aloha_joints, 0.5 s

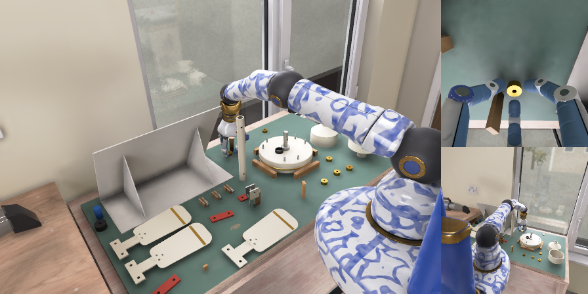R joints -9 75 -26 45 30 57 -73, 730 -4 45, 14 0 -99, 49 87 7, 30, tips 0 -23 147, 20 12 146, -20 11 146. Torso joints 567. Base. Camera -172 625 733, 72 -47 -52, -58 -81 -8
[-0.161, 1.304, -0.456, 0.791, 0.522, 0.990, -1.266, 0.21, 0.000, -0.023, 0.147, 0.020, 0.012, 0.146, -0.020, 0.011, 0.146, 0.567, 0.000, 0.000, 0.000]

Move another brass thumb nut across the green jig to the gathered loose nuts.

[-0.159, 1.315, -0.454, 0.783, 0.522, 0.986, -1.264, 0.21, 0.000, -0.023, 0.147, 0.020, 0.012, 0.146, -0.020, 0.011, 0.146, 0.567, 0.000, 0.000, 0.000]
